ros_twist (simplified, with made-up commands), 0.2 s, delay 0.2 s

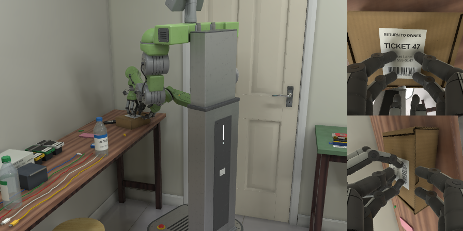R 476 -69 89, 82 7 -57, -57 -4 -82, 30, tips 18 -23 146, 18 23 147, -18 23 147, -18 -23 147. L 543 -58 74, 0 -1 -100, 9 -100 1, 25, tips 19 20 147, 18 -20 146, -18 -20 147, -18 20 147. Base. Camera -1148 1391 704, 66 -70 -28, -73 -68 -1

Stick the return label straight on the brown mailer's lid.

right_twist: {linear: {x: 0.000, y: 0.000, z: 0.000}, angular: {x: 0.00, y: 0.00, z: 0.00}}
right_gripper: {position: 0.030}
right_thumb: {thumb_x: 0.000, thumb_y: 0.000, thumb_z: 0.000}
right_index: {index_x: 0.000, index_y: 0.000, index_z: 0.000}
right_middle: {middle_x: 0.000, middle_y: 0.000, middle_z: 0.000}
right_ring: {ring_x: 0.000, ring_y: 0.000, ring_z: 0.000}
left_twist: {linear: {x: 0.002, y: 0.003, z: -0.008}, angular: {x: 0.00, y: 0.00, z: 0.00}}
left_gripper: {position: 0.025}
left_thumb: {thumb_x: 0.000, thumb_y: 0.000, thumb_z: 0.000}
left_index: {index_x: 0.000, index_y: 0.000, index_z: 0.000}
left_middle: {middle_x: 0.000, middle_y: 0.000, middle_z: 0.000}
left_ring: {ring_x: 0.000, ring_y: 0.000, ring_z: 0.000}
cmd_vel: {linear: {x: 0.000, y: 0.000}, angular: {z: 0.00}}
